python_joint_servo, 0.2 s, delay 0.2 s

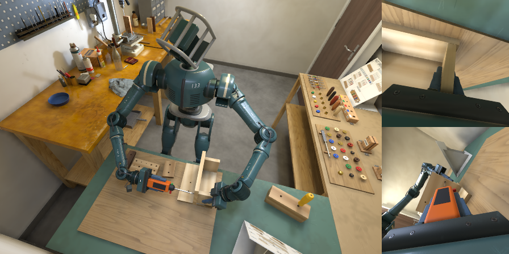R joints 57 24 -79 57 -13 57 -62, 541 15 107, 1 100 -1, 65 -1 -76, 42. L joints 68 49 -78 71 -64 69 103, 541 230 77, 2 -62 -78, 100 3 1, 18. Torso joints 390. Base. Camera 910 203 978, -66 -13 -74, -24 97 5
right.servo_j([0.995, 0.411, -1.374, 0.991, -0.218, 0.998, -1.082])
right.gripper.move(0.042)
left.servo_j([1.189, 0.855, -1.355, 1.234, -1.115, 1.200, 1.791])
left.gripper.move(0.018)
torso.move(0.390)
base.move(0.000, 0.000, 0.000)

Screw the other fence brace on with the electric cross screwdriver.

right.servo_j([1.002, 0.370, -1.385, 0.993, -0.223, 0.961, -1.064])
right.gripper.move(0.032)
left.servo_j([1.175, 0.825, -1.369, 1.229, -1.128, 1.187, 1.777])
left.gripper.move(0.001)
